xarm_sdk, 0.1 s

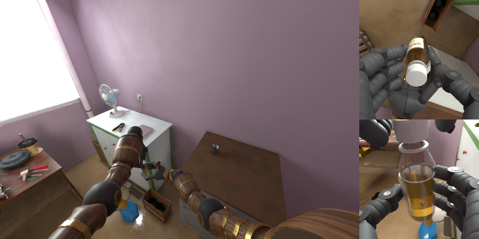R 707 63 49, 52 84 -17, 85 -53 0, 35, tips 0 -27 144, 23 24 147, 0 26 146, -23 26 146. L 713 73 130, 0 0 -100, 92 -40 0, 40, tips 0 30 145, 23 -28 146, 0 -28 146, -23 -28 146. Head -15 32. Camera 138 -23 777, 82 -22 -52, -26 -97 0
right.set_servo_cartesian([706.6, 62.9, 49.2, 179.6, -80.2, 58.5])
right.set_gripper_position(238)
right.move_thumb(0.0, -26.8, 144.5)
right.move_index(23.0, 24.2, 146.6)
right.move_middle(0.0, 26.2, 146.5)
right.move_ring(-23.0, 26.0, 146.2)
left.set_servo_cartesian([713.5, 73.3, 129.8, -179.9, 0.2, 66.4])
left.set_gripper_position(272)
left.move_thumb(0.0, 30.0, 144.8)
left.move_index(23.0, -28.1, 146.3)
left.move_middle(0.0, -28.1, 146.3)
left.move_ring(-23.0, -28.1, 146.3)
head.move(-14.8, 31.6)

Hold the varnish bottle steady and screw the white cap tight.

right.set_servo_cartesian([707.3, 62.5, 50.1, 179.5, -80.2, 58.5])
right.set_gripper_position(137)
right.move_thumb(0.0, -0.2, 133.7)
right.move_index(23.0, 7.4, 141.5)
right.move_middle(0.0, 9.2, 141.5)
right.move_ring(-23.0, 11.0, 142.2)
left.set_servo_cartesian([714.7, 71.9, 130.6, -180.1, 0.2, 66.3])
left.set_gripper_position(218)
left.move_thumb(0.0, 25.0, 144.9)
left.move_index(23.0, -24.9, 146.3)
left.move_middle(0.0, -24.9, 146.3)
left.move_ring(-23.0, -24.9, 146.3)
